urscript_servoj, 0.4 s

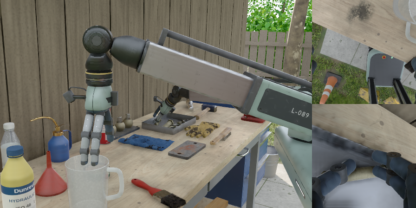R joints 41 83 262 4 -39 44, 691 -723 40, 55 -43 -72, -9 -89 46, 21, tips 0 -20 145, 12 19 147, -12 19 146. L joints 14 109 227 0 -109 76, 645 316 260, 0 0 -100, 0 -100 0, 126, tips 0 75 145, 12 -74 147, -12 -74 147. Torso joints 687. Camera 395 1030 540, 16 -96 -23, -99 -17 2
servoj([0.7240, 1.4532, 0.262, 0.0676, -0.6852, 0.7602]) # right
rq_move(212) # right
set_thumb([0.000, -0.020, 0.145]) # right
set_index([0.012, 0.019, 0.147]) # right
set_middle([-0.012, 0.019, 0.146]) # right
servoj([0.2406, 1.8984, 0.227, -0.0006, -1.8983, 1.3299]) # left
rq_move(0) # left
set_thumb([0.000, 0.075, 0.145]) # left
set_index([0.012, -0.074, 0.147]) # left
set_middle([-0.012, -0.074, 0.147]) # left
set_torso([0.687])

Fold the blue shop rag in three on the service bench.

servoj([0.7506, 1.4581, 0.231, 0.0958, -0.6927, 0.7178]) # right
rq_move(210) # right
set_thumb([0.000, -0.021, 0.145]) # right
